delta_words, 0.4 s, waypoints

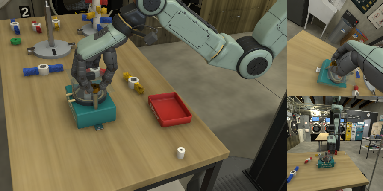R -97 431 618, -4 100 -1, -97 -4 -23, 15, tips 20 37 148, 30 70 149, 7 72 149, -13 48 76. Camera 567, 5 59 80, 100 -8 0

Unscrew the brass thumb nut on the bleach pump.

R away 1 ccw 34 close 15t503528490i498486495m500486494r500501495
